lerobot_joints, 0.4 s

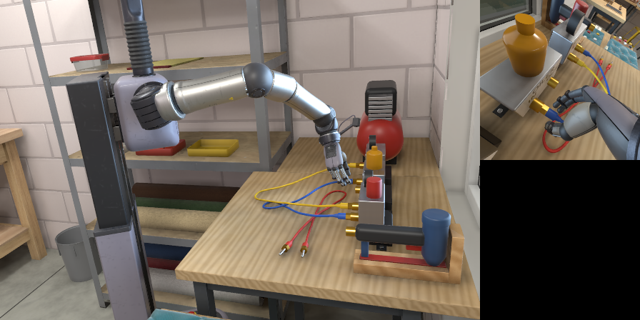R joints 105 18 39 68 102 67 -5, 610 -181 74, 47 10 -88, -49 -79 -36, 26, tips 12 20 104, 20 58 105, 5 59 105, -8 34 55. Torso joints 805. Base. Camera 118 -1261 558, 15 93 -33, 98 -19 -10
{"j1.pos": 105.3, "j2.pos": 17.8, "j3.pos": 38.9, "j4.pos": 67.9, "j5.pos": 102.2, "j6.pos": 67.0, "j7.pos": -4.6, "grip.pos": 32, "thumb_x.pos": 12.2, "thumb_y.pos": 20.2, "thumb_z.pos": 103.9, "index_x.pos": 20.0, "index_y.pos": 58.3, "index_z.pos": 105.1, "middle_x.pos": 5.5, "middle_y.pos": 58.7, "middle_z.pos": 105.2, "ring_x.pos": -8.2, "ring_y.pos": 33.7, "ring_z.pos": 55.0, "t1.pos": 804.7, "forward.pos": 0.0, "left.pos": 0.0, "turn_left.pos": 0.0}

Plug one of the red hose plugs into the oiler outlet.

{"j1.pos": 113.5, "j2.pos": 25.8, "j3.pos": 35.3, "j4.pos": 78.3, "j5.pos": 107.4, "j6.pos": 76.6, "j7.pos": 8.9, "grip.pos": 32, "thumb_x.pos": 12.2, "thumb_y.pos": 20.3, "thumb_z.pos": 104.8, "index_x.pos": 20.0, "index_y.pos": 59.1, "index_z.pos": 105.1, "middle_x.pos": 6.3, "middle_y.pos": 58.9, "middle_z.pos": 105.0, "ring_x.pos": -8.2, "ring_y.pos": 33.7, "ring_z.pos": 55.5, "t1.pos": 804.7, "forward.pos": 0.0, "left.pos": 0.0, "turn_left.pos": 0.0}
